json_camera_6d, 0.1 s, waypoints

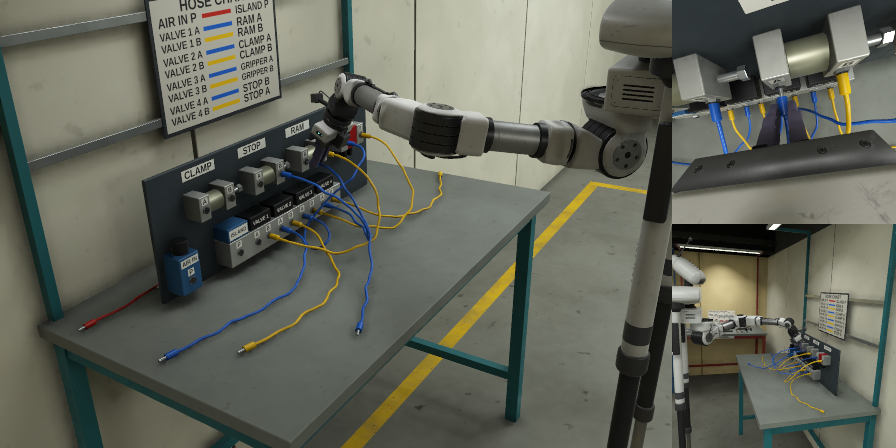R -47 -159 1748, -37 69 62, 57 -36 74, 12. Base. Camera 769, -4 -91 -41
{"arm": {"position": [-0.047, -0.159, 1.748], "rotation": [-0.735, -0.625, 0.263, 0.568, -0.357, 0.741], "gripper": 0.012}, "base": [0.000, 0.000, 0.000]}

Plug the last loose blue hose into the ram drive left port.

{"arm": {"position": [-0.057, -0.161, 1.754], "rotation": [-0.733, -0.628, 0.260, 0.569, -0.358, 0.740], "gripper": 0.000}, "base": [0.000, 0.000, 0.000]}
